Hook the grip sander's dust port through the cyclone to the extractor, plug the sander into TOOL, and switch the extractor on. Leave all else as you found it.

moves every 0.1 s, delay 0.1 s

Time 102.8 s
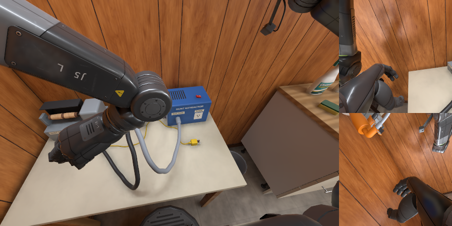C546 R530497376457469585411527465046t515516624i521577625m504578625r487578622l472580609e618532289 L448571290460591509579530554050t515486624i524421625m506420625r490460566l478461560e432489278 E491546

R500514502510501478500e498497501
R501513503508501481500e498497501
R502511503506501485500e499497500
R501507501505501489500
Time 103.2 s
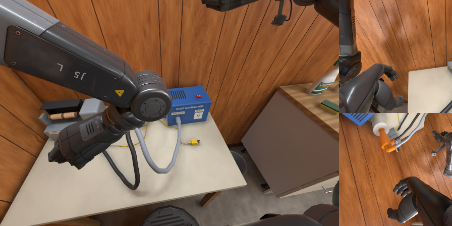C546 R530503378449472581423558472046t515516624i521577625m504578625r487578622l472580609e617530290 L448571290460591509579530554050t515486624i524421625m506420625r490460566l478461560e432489278 E491546

R501504500503501492500
R500502500
hold
hold
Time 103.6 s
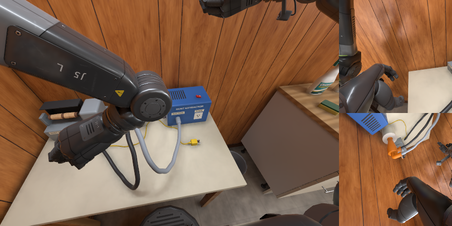C546 R531506378447473581429566475046t515516624i521577625m504578625r487578622l472580609e617529290 L448571290460591509579530554050t515486624i524421625m506420625r490460566l478461560e432489278 E491546

hold
hold
hold
R498498497
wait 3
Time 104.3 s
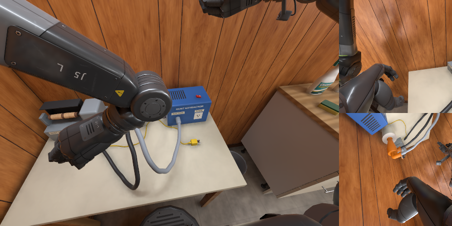C546 R531505378447473581429566475046t515516624i521577625m504578625r487578622l472580609e617529290 L448571290460591509579530554050t515486624i524421625m506420625r490460566l478461560e432489278 E491546

B500501502
B501503508
B501506518
B502510529
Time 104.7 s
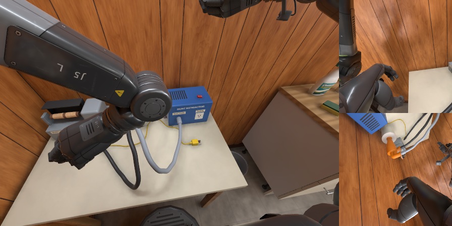C546 R531505378447473581429565475046t515516624i521577625m504578625r487578622l472580609e616529290 L448571290459591509579530554050t515486624i524421625m506420625r490460566l478461560e431489278 E491546

B503514540
R495498499 B504517550
B504520559
B504524567
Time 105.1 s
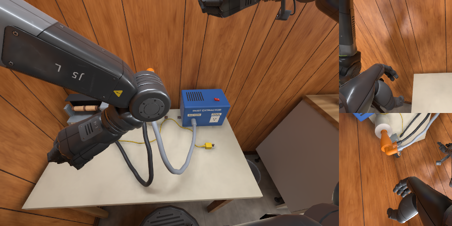C546 R530505378447473581429566475046t515516624i521577625m504578625r487578622l472580609e616529290 L448571290460591509579530554050t515486624i524421625m506420625r490460566l478461560e432489278 E491546

B505526572
B505527577
B505528581
R500499498 B504529583
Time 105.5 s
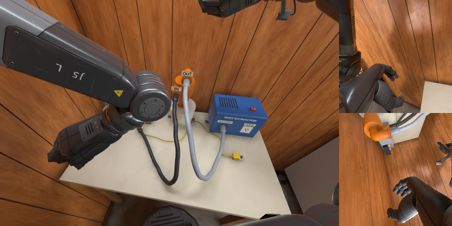C546 R530505378447473581429566475046t515516624i521577625m504578625r487578622l472580609e616529289 L448571290460591509579530554050t515486624i524421625m506420625r490460566l478461560e432489278 E491546

B504528581
B505528581
B505527577
B505526573
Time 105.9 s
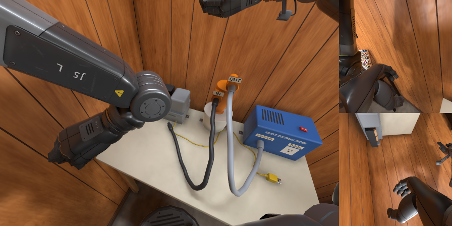C546 R531505378447473581429566475046t515516624i521577625m504578625r487578622l472580609e617529289 L448571290460591509579530554050t515486624i524421625m506420625r490460566l478461560e432489278 E491546

B504523566
B504521560
B503518552
B503515542
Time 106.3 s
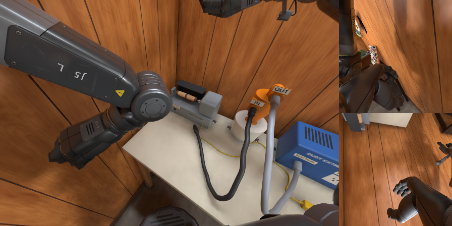C546 R531505378447473581429566475046t515516624i521577625m504578625r487578622l472580609e619529287 L448571290460591509579530554050t515486624i524421625m506420625r490460566l478461560e435489279 E491546

B502511531
B502507520
hold
hold
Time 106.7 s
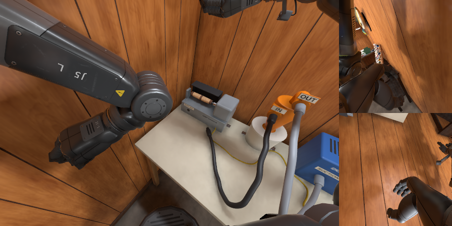C546 R531505378447473581429566475046t515516624i521577625m504578625r487578622l472580609e618529289 L448571290460591509579529554050t515486624i524421625m506420625r490460566l478461560e433489278 E491546

hold
hold
hold
hold
